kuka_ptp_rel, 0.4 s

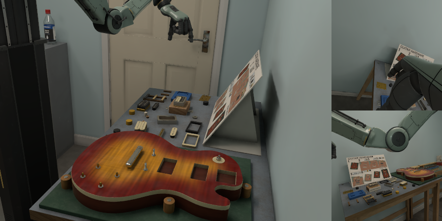R joints -84 40 78 -44 -107 79, 292 630 257, 10 12 -99, 98 -19 8, 76, tips 20 -10 148, 20 117 150, 8 53 90, -14 48 80. Torso joints 779. Base. Camera 890 -732 498, -40 83 -39, 89 45 5

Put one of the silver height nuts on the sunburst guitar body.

PTP_REL {A1 4.65, A2 -12.61, A3 20.27, A4 1.46, A5 5.24, A6 -7.57}
GRIP(51.6)
SET_thumb({thumb_x 0.3, thumb_y 14.1, thumb_z 0.4})
SET_index({index_x -0.1, index_y -14.5, index_z -1.7})
